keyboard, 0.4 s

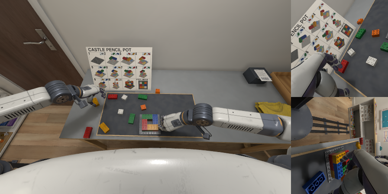R 121 601 217, -11 84 53, -85 19 -49, 60, tips 15 -5 125, 15 98 125, 6 43 74, -10 40 66, -22 39 59. L -269 555 327, 0 100 0, -55 0 -83, 54, tips 15 -12 125, 24 -81 126, 7 -82 125, -10 -40 66, -21 -39 59. Base. Head -1 58. Camera 696, 0 85 53, 100 0 0

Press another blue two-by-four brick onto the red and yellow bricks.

R> d27 f29 w5 i7 e12 j11
